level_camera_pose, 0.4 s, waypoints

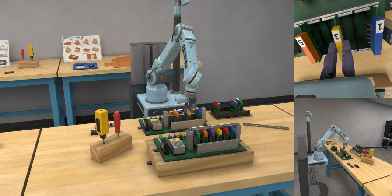R 217 586 1468, -4 98 21, 98 0 21, 11. Base. Camera 686, -1 33 94, 100 2 0
R554646617496598521598500521011 B500500500

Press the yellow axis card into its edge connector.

R554649617496598521598499521000
